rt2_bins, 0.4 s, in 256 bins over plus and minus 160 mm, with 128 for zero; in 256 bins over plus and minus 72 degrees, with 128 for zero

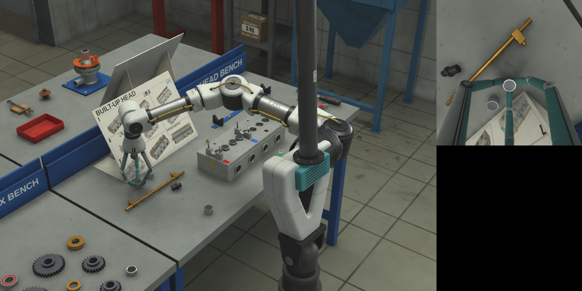R 691 97 28, 0 0 -100, 94 34 0, 27, tips 0 -19 199, 18 10 199, -17 10 200. Base. Camera -820 1219 1388, 58 -60 -54, -72 -69 -2

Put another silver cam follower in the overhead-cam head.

0 117 87 156 128 128 124 238 128 128 128 127 127 127 128 128 128 128 128 128
